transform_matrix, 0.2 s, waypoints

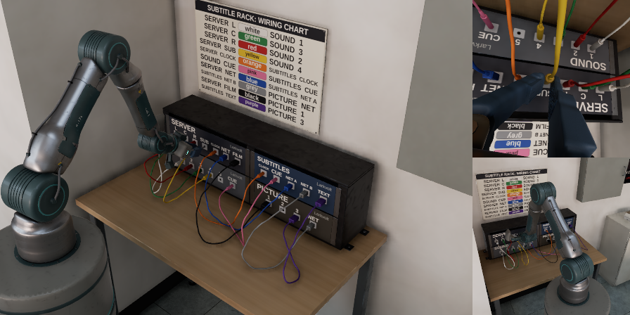R 691 -61 179, 84 -7 -54, 19 97 16, 13. Base. Camera -738 -980 1170, 76 40 -52, 46 -89 -1
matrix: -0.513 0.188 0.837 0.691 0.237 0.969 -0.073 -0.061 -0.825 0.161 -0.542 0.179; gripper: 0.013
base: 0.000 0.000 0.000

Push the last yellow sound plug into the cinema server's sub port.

matrix: -0.513 0.188 0.838 0.697 0.237 0.969 -0.072 -0.063 -0.825 0.161 -0.541 0.179; gripper: 0.008
